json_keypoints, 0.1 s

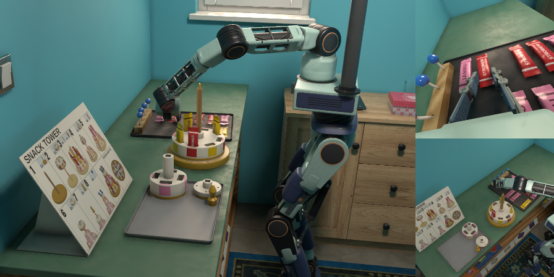R 619 -43 788, 15 -80 -58, -98 -18 0, 35. Base. Camera -8 1839 1518, 22 -90 -39, -97 -25 2
{"arm": {"points": [601.6, 52.8, 857.0, 646.5, -38.4, 787.6, 592.2, -48.4, 787.5]}, "base": [0.0, 0.0, 0.000]}

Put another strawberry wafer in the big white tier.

{"arm": {"points": [600.7, 52.8, 866.7, 645.1, -37.3, 796.1, 593.9, -47.4, 796.0]}}
